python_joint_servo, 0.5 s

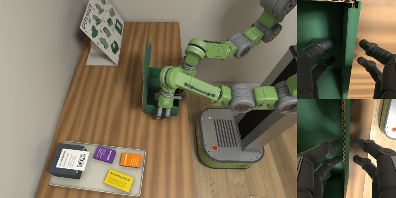R joints -31 -12 78 51 121 140 -24, 484 20 62, 16 0 -99, -99 2 -16, 23, tips 19 -20 146, 18 20 147, -18 20 146, -18 -20 147. L joints -6 3 61 50 124 139 41, 572 156 34, 10 4 -99, 2 100 4, 44, tips 19 30 147, 18 -30 146, -18 -30 147, -18 30 146. Torso joints 618. Base. Camera 625 634 867, 1 -55 -83, -100 -2 0
right.servo_j([-0.542, -0.209, 1.362, 0.890, 2.110, 2.444, -0.414])
right.gripper.move(0.023)
right.move_thumb(0.019, -0.020, 0.146)
right.move_index(0.018, 0.020, 0.147)
right.move_middle(-0.018, 0.020, 0.146)
right.move_ring(-0.018, -0.020, 0.147)
left.servo_j([-0.113, 0.044, 1.065, 0.881, 2.156, 2.426, 0.713])
left.gripper.move(0.044)
left.move_thumb(0.019, 0.030, 0.147)
left.move_index(0.018, -0.030, 0.146)
left.move_middle(-0.018, -0.030, 0.147)
left.move_ring(-0.018, 0.030, 0.146)
torso.move(0.618)
base.move(0.000, 0.000, 0.000)

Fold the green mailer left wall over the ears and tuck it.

right.servo_j([-0.565, -0.239, 1.450, 0.923, 2.038, 2.480, -0.424])
right.gripper.move(0.024)
right.move_index(0.018, 0.021, 0.147)
right.move_ring(-0.018, -0.021, 0.147)
left.servo_j([-0.084, 0.112, 1.199, 0.735, 2.081, 2.597, 0.554])
left.move_middle(-0.018, -0.030, 0.146)
left.move_ring(-0.018, 0.030, 0.147)
